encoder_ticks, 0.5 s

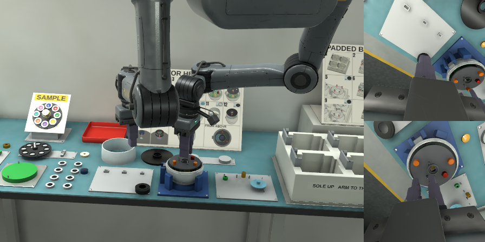R joints 11 1 -61 82 -69 -80 78, 215 78 132, 0 1 -100, 77 -63 0, 19. L joints -23 1 0 110 -14 -86 22, 290 231 145, 0 0 -100, 13 -99 0, 0. Torso joints 690. Base. Camera -968 487 780, 87 -29 -40, -30 -95 4
2168,2057,1356,2981,1263,1143,2941,19,1781,2059,2046,3294,1894,1068,2295,0,690,0,0,2048

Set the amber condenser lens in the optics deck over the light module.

1932,2232,1546,3266,1258,1077,2956,19,1912,2107,1789,3124,2048,1120,2517,31,690,0,0,2048
